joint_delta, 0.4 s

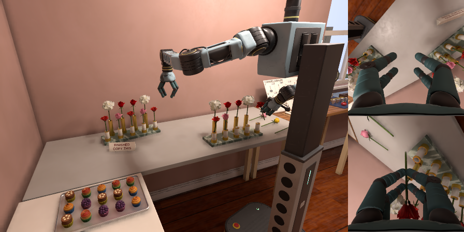R joints -23 43 -71 129 -54 -87 -37, 205 -156 987, 67 -21 -71, -28 82 -50, 0, tips 19 -6 130, 19 7 130, -19 10 131, -19 -8 131. L joints 53 63 -52 88 -106 93 55, 491 398 1135, 0 0 -100, 81 59 0, 35, tips 18 25 131, 19 -26 131, -19 -25 131, -19 26 131. Torso joints 931. Base. Camera -483 1040 1442, 77 -53 -35, -58 -81 -3

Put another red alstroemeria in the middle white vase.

R522357484460497576579500t500502499i500496498m500495498r500506497 L500499500499500500500501t500501500i500500500m500500500r500500500 B500500500
